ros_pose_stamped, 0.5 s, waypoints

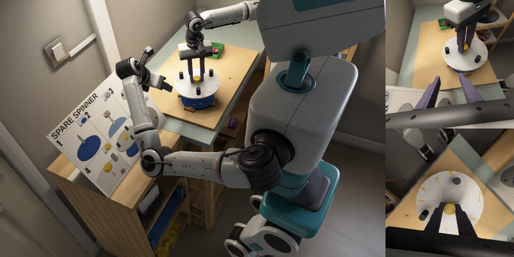R 506 -170 983, 0 0 -100, 73 68 0, 33. L 562 -14 1030, 8 -64 -77, -99 -13 0, 53. Base. Camera -69 655 1783, 40 -54 -74, -83 -55 -5
right_pose: {position: {x: 0.5059, y: -0.1699, z: 0.9826}, orientation: {x: 0.401, y: 0.916, z: -0.001, w: 0.000}}
right_gripper: {position: 0.0330}
left_pose: {position: {x: 0.5618, y: -0.0136, z: 1.0300}, orientation: {x: 0.707, y: -0.620, z: 0.256, w: 0.226}}
left_gripper: {position: 0.0534}
base: {forward: 0.0000, left: 0.0000, turn_left: 0.000}

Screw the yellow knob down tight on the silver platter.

right_pose: {position: {x: 0.5055, y: -0.1701, z: 0.9833}, orientation: {x: 0.819, y: 0.574, z: 0.001, w: 0.000}}
right_gripper: {position: 0.0185}
left_pose: {position: {x: 0.5611, y: -0.0136, z: 1.0303}, orientation: {x: 0.707, y: -0.619, z: 0.256, w: 0.224}}
